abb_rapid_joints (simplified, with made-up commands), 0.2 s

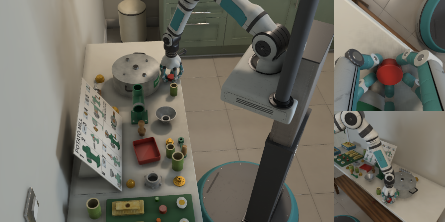R joints 13 59 99 0 21 -120, 558 -113 15, 1 0 -100, -30 95 -1, 46, tips 0 -32 147, 30 -9 147, 18 25 147, -18 25 147, -29 -10 147. Torso joints 835. Base. Camera -203 1312 1380, 34 -62 -71, -87 -49 1
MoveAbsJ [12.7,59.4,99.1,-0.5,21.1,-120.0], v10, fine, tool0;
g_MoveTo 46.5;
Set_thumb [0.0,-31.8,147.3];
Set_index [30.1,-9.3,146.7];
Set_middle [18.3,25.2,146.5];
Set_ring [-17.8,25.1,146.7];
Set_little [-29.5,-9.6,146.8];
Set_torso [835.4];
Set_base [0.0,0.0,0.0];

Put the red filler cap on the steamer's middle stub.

MoveAbsJ [12.7,60.1,98.9,0.4,20.9,-120.9], v20, fine, tool0;
g_MoveTo 36.3;
Set_thumb [0.0,-24.8,146.3];
Set_index [25.1,-8.3,146.7];
Set_middle [15.3,21.2,146.5];
Set_ring [-14.8,21.1,146.7];
Set_little [-24.5,-7.6,146.8];
